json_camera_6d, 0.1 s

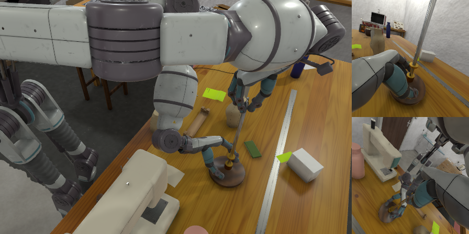R 200 -31 733, -2 71 70, -100 -7 4, 3, tips 22 45 154, 30 68 155, 5 70 154. L 185 178 944, 59 79 20, -67 61 -43, 64, tips 22 -16 153, 30 -100 155, 6 -100 154. Base. Camera 1602, 3 -71 -70
{"right": {"position": [0.200, -0.031, 0.733], "rotation": [-0.072, 0.698, -0.712, -0.997, -0.066, 0.037], "gripper": 0.003, "thumb": [0.022, 0.045, 0.154], "index": [0.030, 0.068, 0.155], "middle": [0.005, 0.070, 0.154]}, "left": {"position": [0.185, 0.178, 0.944], "rotation": [0.460, -0.118, -0.880, -0.668, 0.608, -0.430], "gripper": 0.064, "thumb": [0.022, -0.016, 0.153], "index": [0.030, -0.100, 0.155], "middle": [0.006, -0.100, 0.154]}, "base": [0.000, 0.000, 0.000]}

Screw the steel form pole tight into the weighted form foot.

{"right": {"position": [0.200, -0.028, 0.733], "rotation": [-0.510, 0.599, -0.618, -0.860, -0.374, 0.347], "gripper": 0.000, "thumb": [0.022, 0.051, 0.152], "index": [0.030, 0.066, 0.154], "middle": [0.006, 0.067, 0.153]}, "left": {"position": [0.184, 0.185, 0.949], "rotation": [0.462, -0.110, -0.880, -0.668, 0.609, -0.428], "gripper": 0.068, "thumb": [0.014, -0.011, 0.152], "index": [0.030, -0.100, 0.155], "middle": [0.005, -0.098, 0.154]}, "base": [0.000, 0.000, 0.000]}
